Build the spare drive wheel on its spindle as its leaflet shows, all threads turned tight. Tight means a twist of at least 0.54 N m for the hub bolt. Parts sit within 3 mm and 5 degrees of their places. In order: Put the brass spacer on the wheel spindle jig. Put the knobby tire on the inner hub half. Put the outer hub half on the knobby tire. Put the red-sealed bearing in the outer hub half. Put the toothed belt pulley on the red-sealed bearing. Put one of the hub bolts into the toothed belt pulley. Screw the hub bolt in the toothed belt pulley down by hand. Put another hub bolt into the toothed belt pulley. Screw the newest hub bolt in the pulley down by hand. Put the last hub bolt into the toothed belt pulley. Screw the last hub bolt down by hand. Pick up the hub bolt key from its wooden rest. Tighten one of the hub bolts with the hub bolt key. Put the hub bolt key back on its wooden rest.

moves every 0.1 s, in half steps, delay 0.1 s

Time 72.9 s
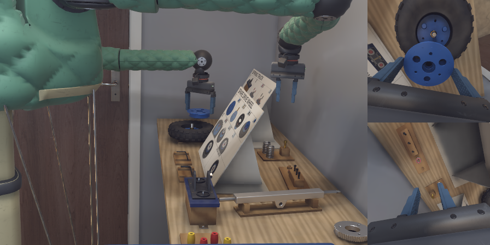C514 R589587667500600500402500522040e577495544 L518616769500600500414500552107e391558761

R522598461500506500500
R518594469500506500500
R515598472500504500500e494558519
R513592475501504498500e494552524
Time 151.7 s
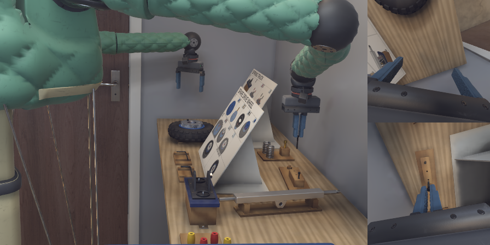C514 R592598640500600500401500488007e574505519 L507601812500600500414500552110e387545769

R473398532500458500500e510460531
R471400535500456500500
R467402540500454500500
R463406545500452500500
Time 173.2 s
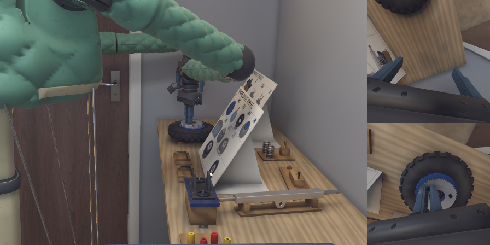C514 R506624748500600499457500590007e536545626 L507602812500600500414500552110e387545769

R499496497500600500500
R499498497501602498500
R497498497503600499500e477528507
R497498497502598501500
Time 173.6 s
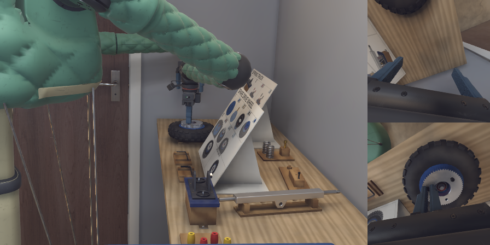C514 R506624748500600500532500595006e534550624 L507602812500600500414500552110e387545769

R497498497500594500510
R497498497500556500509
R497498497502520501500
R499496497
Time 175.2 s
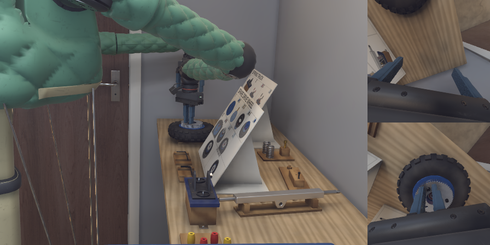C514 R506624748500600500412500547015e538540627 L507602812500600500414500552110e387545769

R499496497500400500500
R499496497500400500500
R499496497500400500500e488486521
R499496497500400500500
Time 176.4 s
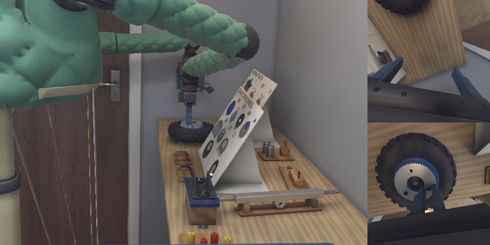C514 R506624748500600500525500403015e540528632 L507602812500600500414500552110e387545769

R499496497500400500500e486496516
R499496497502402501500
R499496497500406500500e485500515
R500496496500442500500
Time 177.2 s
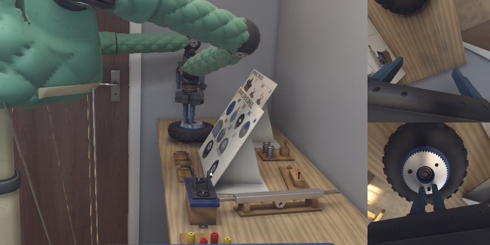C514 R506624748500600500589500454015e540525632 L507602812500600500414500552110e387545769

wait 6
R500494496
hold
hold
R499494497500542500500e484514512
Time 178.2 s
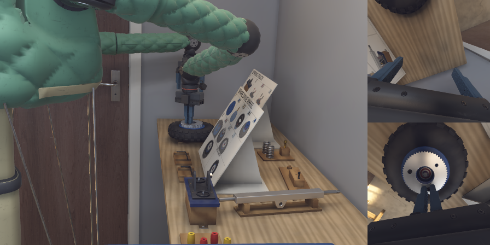C514 R506624748500600500589500453007e540525632 L507602813500600500414500552110e387545769

R499494497500586500500
R499494497500602500500e484518511
R500494496500598500500
R500494496500600500500
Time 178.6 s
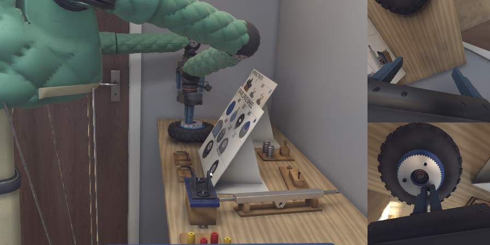C514 R506624748500600500546500411007e540527632 L507602812500600500415500552110e387545769

R499494497500600500500e483522508
R497494497500602500500
R497494497500602500500
R499494497500600500500e482520512
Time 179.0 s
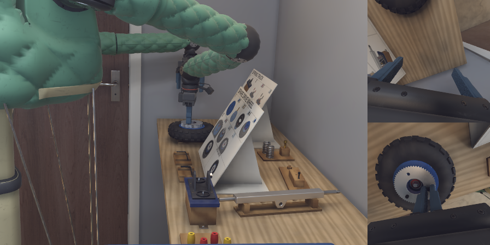C514 R506624748500600500471500404007e540531630 L508602812500600500414500552110e387545769

R497494497500600500500
R497494497500600500500
R499494497500602500500e482526507
R499494497500602500500
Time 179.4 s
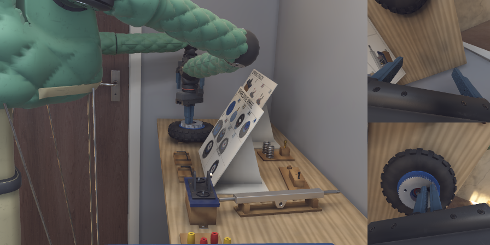C514 R506624748500600500413500451007e539534629 L507602812500600500414500552110e387545769

R497494497500600500500
R497494497500600500500e481524509
R497494497500602500500
R497494497500600500500
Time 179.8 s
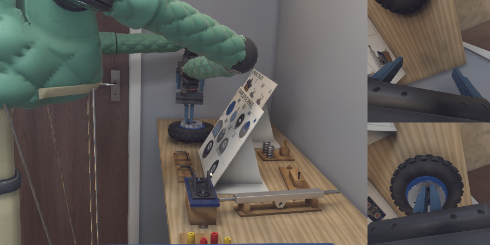C514 R506624748500600500404500526007e538539628 L508602812500600500414500552110e387545769

R497494497500598500500e479526508
R499494497500598500500
R499494497500600500500
R497494497501602498500e477526507
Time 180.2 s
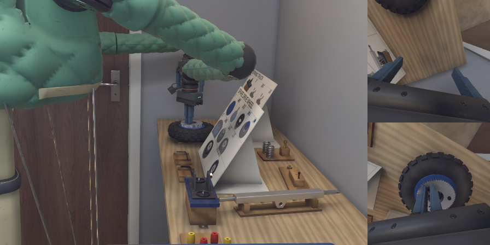C514 R506624748500600499448500586007e536545626 L507602812500600500414500552110e387545769

R499494497501600498500
R497494497502602501500e477526507
R497494497502602501500
R499494497500602500500
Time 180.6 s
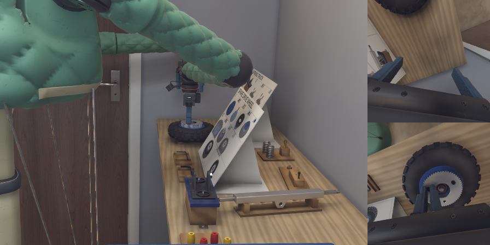C514 R506624748500600500523500597007e534550624 L508602812500600500414500552110e387545769

R499494497500594500510e473528507
R497494497500556500508
hold
hold
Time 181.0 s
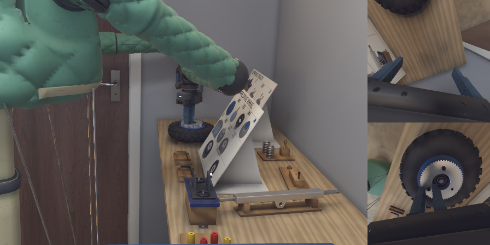C514 R506623748500600499570501571017e532554624 L507601812500600500414500552110e387545769

R501498498502492501500
R501496498502458501500
R500496496500420500500e502474521
R500496496500400500500
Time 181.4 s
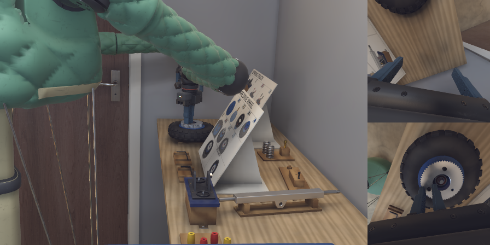C514 R506624748500600500553500585015e534551624 L508602812500600500414500552110e387545769

R499496497500400500500e499470522
R499496497500400500500
R501496498500398500500
R500496496500400500500e496476523
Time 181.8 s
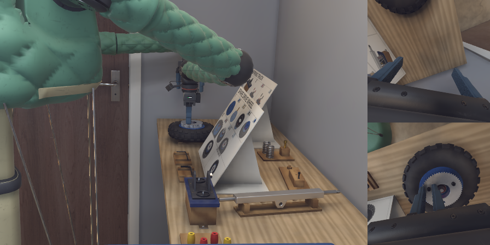C514 R506624748500600500479500598015e536545626 L507602812500600500414500552110e387545769

R500496496500398500500
R499494497500398500500
R499496497499398502500e490484522
R499496497500400500500
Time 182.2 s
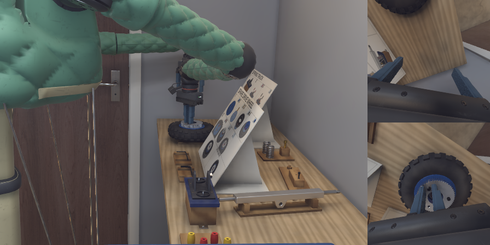C514 R506624748500600500417500555015e538540627 L508602812500600500414500552110e387545769

R499496497500400500500e491482520
R498498495500398500500
R501494498500400500500e490484522
R499496497500398500500
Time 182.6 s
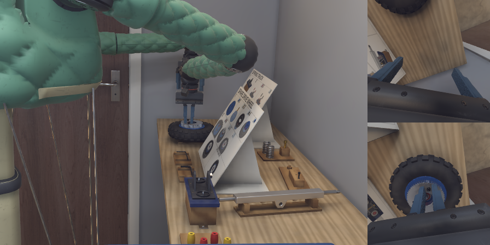C514 R506624748500600500402500482015e539535629 L507602812500600500414500552110e387545769

R499496497500400500500e488486523
R500496496500400500500
R499494497500398500500
R497498497500400500500e486496518
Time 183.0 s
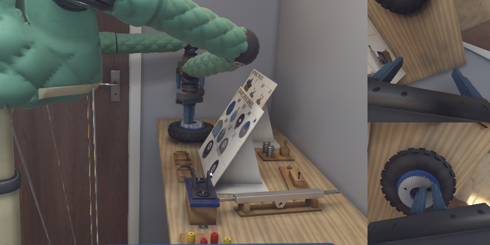C514 R506623748500600500442500418015e540531630 L507602812500600500414500552110e387545769

R499496497500400500500
R501494498500400500500e487492520
R500496496500400500500
R499496497500400500500
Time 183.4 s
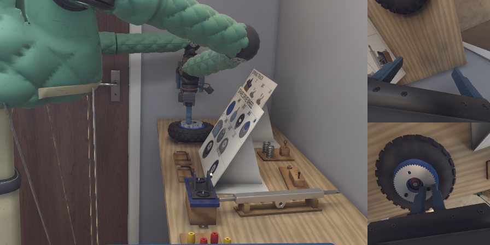C514 R506623748500600500515500401015e540527631 L507602812500600500415500552110e387545769

R499496497500400500500e486496518
R499496497500398500500
R500496496500404500500
R500498496500442500500e485504513
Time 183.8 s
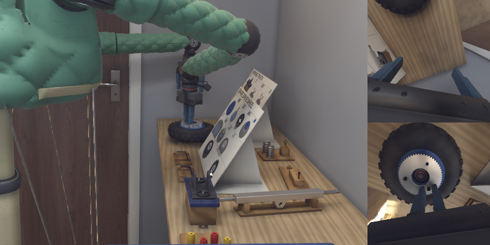C514 R506624748500600500580500439015e540525632 L507602812500600500414500552110e387545769

R502496496500482500500
hold
R499498497500500500485
hold
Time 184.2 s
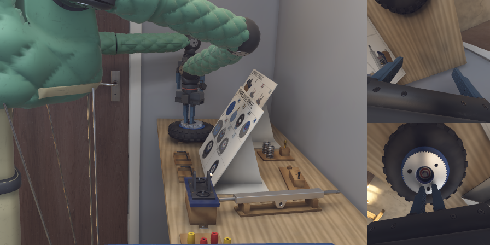C514 R506624748500600500589500454015e540524633 L507602812500600500414500552110e387545769

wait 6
R500498496
hold
hold
R500498496500542500500
R500498496500586500500e484520511
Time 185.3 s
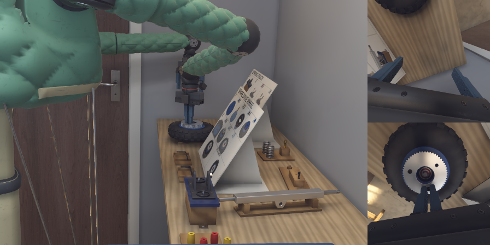C514 R506624748500600500587500450007e540525632 L507602812500600500414500552110e387545769

R500498496500600500500
R500498496500600500500
R500498496500602500500e483524508
R500498496500600500500
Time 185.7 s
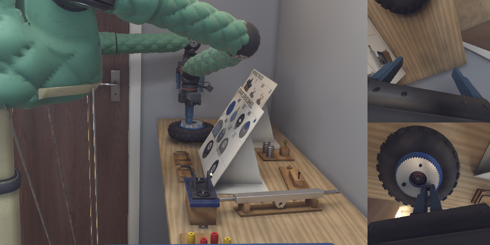C514 R506624748500600500529500404007e540527631 L507602812500600500414500552110e387545769

R499498497500602500500
R499498497500600500500e482522512
R499498497500602500500
R499498497500602500500
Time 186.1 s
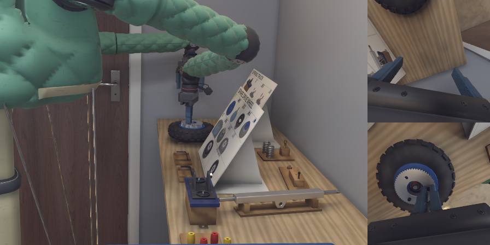C514 R506624748500600500454500411007e540531630 L507602812500600500414500552110e387545769

R500498496500602500500e482528507
R500498496500600500500
R499498497500600500500e480526511
R499498497500600500500
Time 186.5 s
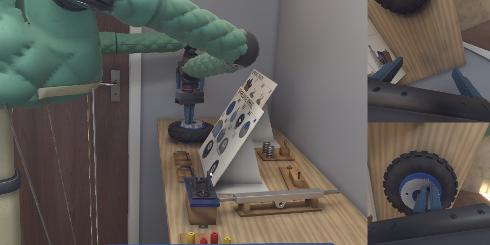C514 R506624748500600500405500469007e539535629 L507602812500600500414500552110e387545769

R499498497500600500500e479526508
R499498497500602500500
R499498497500602500500
R499498497500600500500e479528508
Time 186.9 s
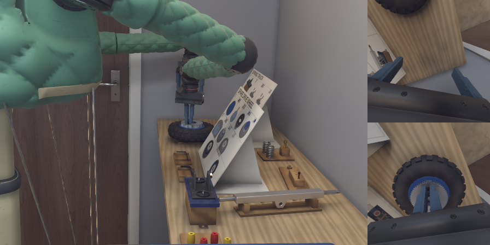C514 R506624748500600500410500544007e538540627 L508602812500600500414500552110e387545769

R497498497500600500500
R497498497500600500500e479526508
R499498497500600500500
R499498497500600500500
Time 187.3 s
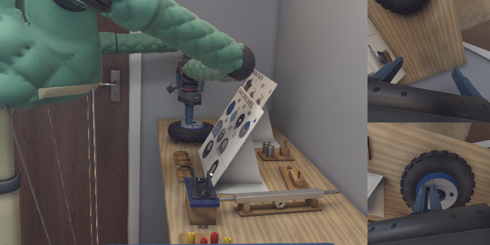C514 R506624748500600500466500594007e537545626 L508602812500600500415500552110e387545769

R499498497500600500500e474528510
R497498497500600500500
R497498497500602500500
R497498497500594500500e474526508
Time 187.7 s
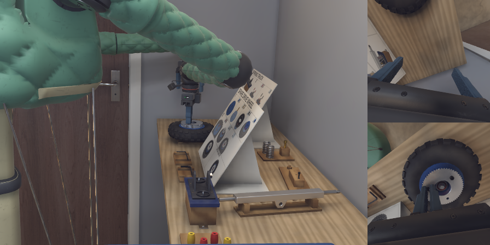C514 R506624748500600500542500591007e534552624 L507602812500600500414500552110e387545769

R497498497500556500500
R500498496500522500500
hold
hold
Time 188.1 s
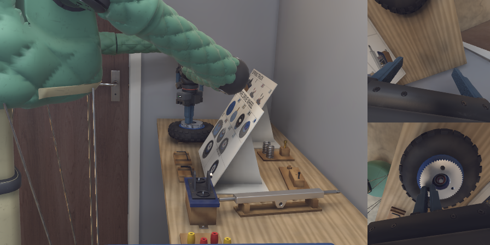C514 R506624748500600500571500571007e533553624 L507602812500600500414500552110e387545769

R500498496500498500510
hold
hold
hold
R499492497
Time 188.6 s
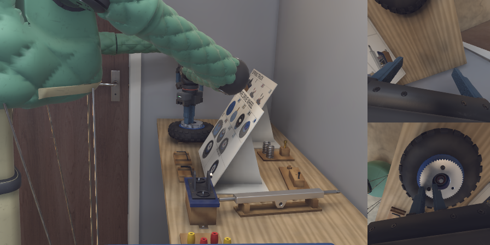C514 R506624748500600500570500571017e533553624 L508602812500600500414500552110e387545769

R500474496
R502452490500496500507
R518438471500486500500
R534430449500476500500
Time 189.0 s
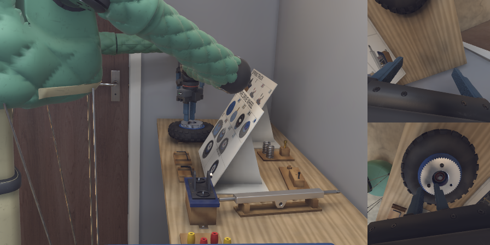C514 R507618747500600500568500573024e537550621 L508602812500600500415500552110e387545769

R544426436500468500500e553462460
R546426435500466500500e552458457
R544428436499468502500e546460457
R544428436499468502500e544462456
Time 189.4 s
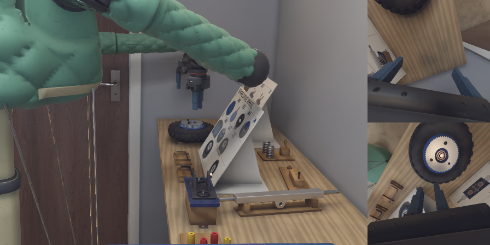C514 R517602734500600500550499587024e550542608 L508601812500600500414500552110e387545769

R544428436500466500500e542462455
R543430434498466499500e538462454
R548428432497466501500e538458449
R548432432499466502500e535462446
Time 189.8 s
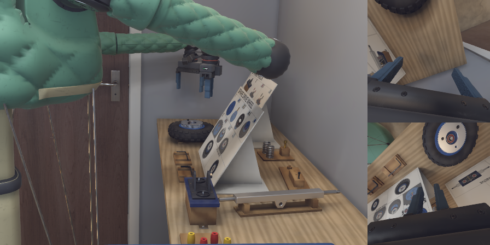C514 R527587720500600500526500597024e561533595 L507602813500600500414500552110e387545769

R550436428500466500500e534462443
R551444426500466500500e531464441
R554448423499466502500
R553456421497466501500
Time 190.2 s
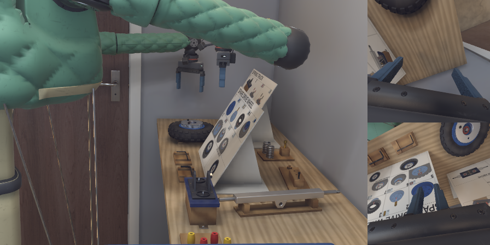C514 R538574705500600501500499600024e569524578 L508602812500600500415500552110e387545769

R556462418498464499500
R559466417500464500500
R560474415499466502500e516476426
R558482414500466500500e512478424
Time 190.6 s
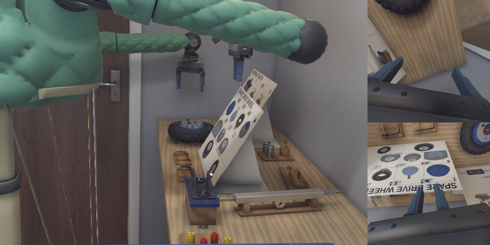C514 R551567687500600500473500596024e574518559 L508602812500600500414500552110e387545769

R557488416500466500500e508484424
R560494415498466499500
R561504413498466499500
R558514414500466500500
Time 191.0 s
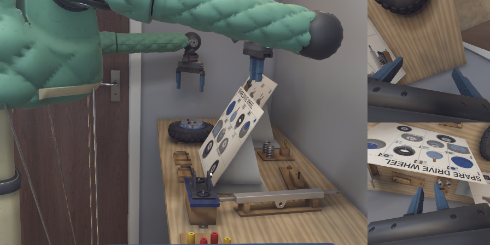C514 R565566669500600500449500586024e575515540 L508601812500600500414500552110e387545769

R557524416500464500500
R556534420500462500500e492500439
R551548426500460500500e491504448
R548558432500462500500e489512456
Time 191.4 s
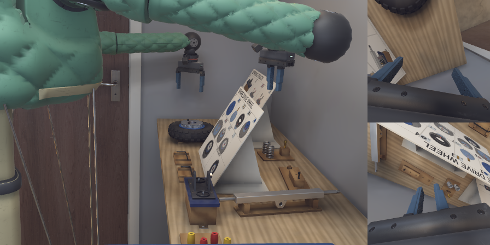C514 R577572652500600500427500568024e573514522 L508601812500600500414500552110e387545769

R543570438500462500500
R539576443500462500500
R530582452500464500500
R528586458500466500500
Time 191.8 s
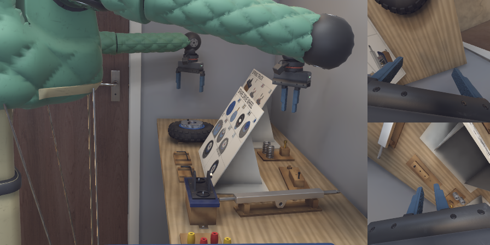C514 R587589639499600500410499544024e570519513 L508602812500600500414500552110e387545769

R524590460500468500500e494526499
R522590466501468498500
R520590470501468498500
R516584474501470498500
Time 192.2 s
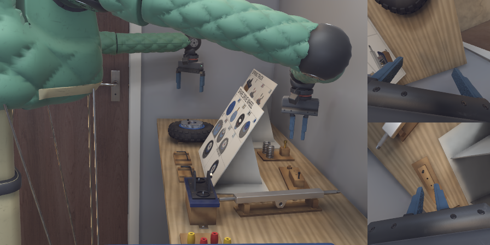C514 R592609631499600500402499520024e568524510 L508602812500600500414500552110e387545769

R508572482500476500500
R504550491500482500500
R500524496501490498500
hold
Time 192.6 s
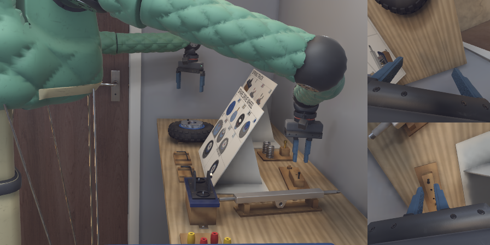C514 R595624628499600500400499503024e566529510 L508601812500600500414500552110e387545769

hold
hold
R499498497
hold
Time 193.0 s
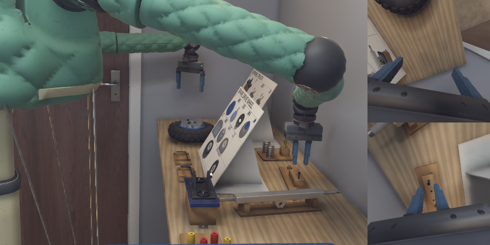C514 R594624628500600500400500503024e566529510 L508601812500600500414500552110e387545769

R500500500
hold
hold
hold
R498514499e505508524
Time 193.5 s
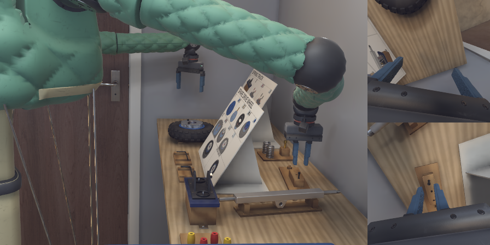C514 R595624629500600500400500503024e566529510 L508602812500600500414500552110e387545769

R498532499
R498534499
R498526499
R498512499
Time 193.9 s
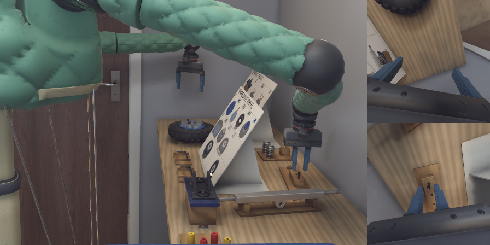C514 R595630629500600500400500503024e566531512 L508602812500600500414500552110e387545769

R496502498
hold
R499498497500500500476
R499498497
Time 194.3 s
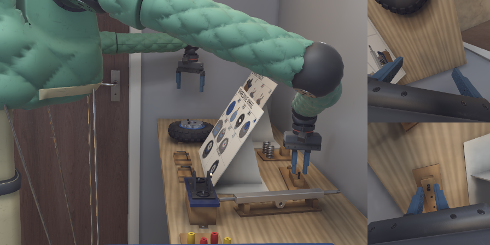C514 R594632629500600500400500503024e566531512 L508601812500600500414500552110e387545769

hold
hold
hold
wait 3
R498474499
